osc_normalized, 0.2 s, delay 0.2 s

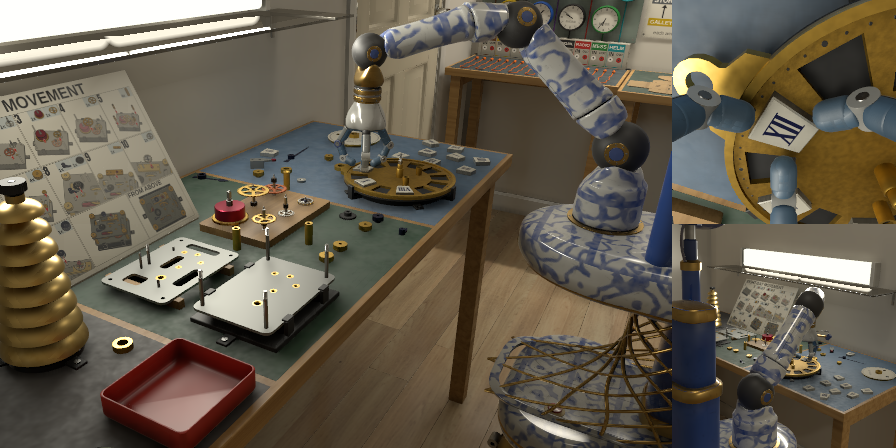R 553 228 811, 0 3 -100, -100 2 0, 40, tips 0 -28 133, 24 14 133, -25 14 133. Base. Camera -20 1407 1269, 43 -80 -41, -87 -48 2

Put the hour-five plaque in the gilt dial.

[-0.007, -0.155, 0.035, -0.014, -0.001, -0.384, 0.43, 0.000, 0.000, 0.000, 0.000, 0.000, 0.000, 0.000, 0.000, 0.000, 0.000, 0.000, 0.000]
